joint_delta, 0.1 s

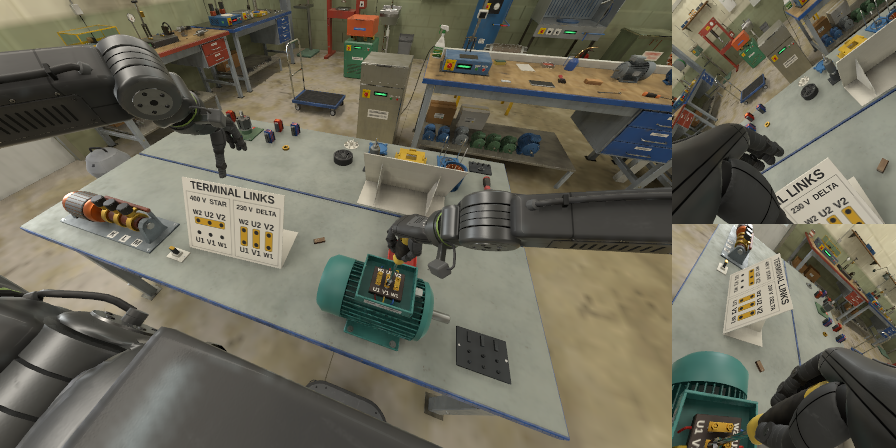R joints 116 34 -123 126 69 -34 44, 420 -16 398, 4 -3 -100, 50 86 -1, 19, tips 18 23 104, 19 52 105, 4 56 105, -11 46 100, -23 50 92. L joints 7 109 4 124 83 -64 53, 443 372 527, 0 0 -100, -98 -21 0, 81, tips 13 10 103, 18 -89 104, 3 -90 105, -11 -90 102, -24 -88 86. Torso joints 937. Base. Camera 125 28 803, 61 21 -77, 33 -94 0

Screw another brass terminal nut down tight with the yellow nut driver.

R446443574536351224933485t499527489i498489496m500487495r501499500 L498500501498501501499500 B500500500
